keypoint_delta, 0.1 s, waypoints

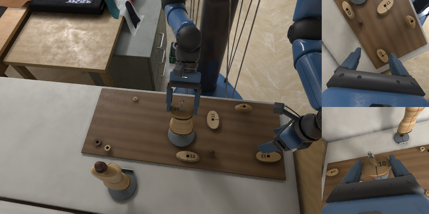R 27 659 351, -12 68 -73, -99 1 17, 78. L 305 701 249, -28 95 13, 75 13 65, 79. Base. Camera 891, -6 88 48, 100 6 0

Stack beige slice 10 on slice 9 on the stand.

R500513500516500497484501502 L500500500 B500500500
